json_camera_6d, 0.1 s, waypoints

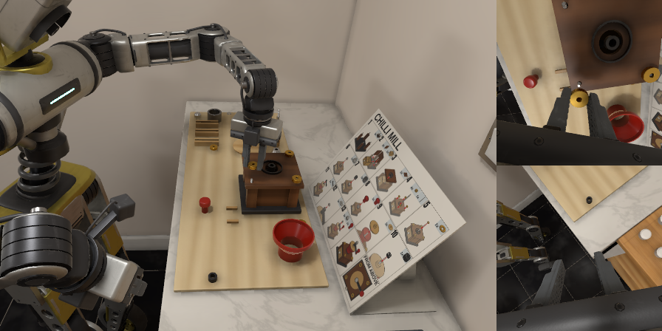R -186 175 572, 13 43 89, 93 25 -26, 42. L 12 -6 936, -7 81 58, 95 23 -22, 24. Camera 706, 6 -81 -58
{"right": {"position": [-0.186, 0.175, 0.572], "rotation": [0.338, -0.865, 0.371, 0.932, 0.253, -0.258], "gripper": 0.042}, "left": {"position": [0.012, -0.006, 0.936], "rotation": [0.313, -0.536, 0.784, 0.947, 0.234, -0.219], "gripper": 0.024}}

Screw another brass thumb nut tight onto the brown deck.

{"right": {"position": [-0.186, 0.175, 0.572], "rotation": [0.335, -0.866, 0.372, 0.933, 0.252, -0.256], "gripper": 0.042}, "left": {"position": [0.010, 0.005, 0.945], "rotation": [0.313, -0.536, 0.784, 0.948, 0.234, -0.218], "gripper": 0.000}}
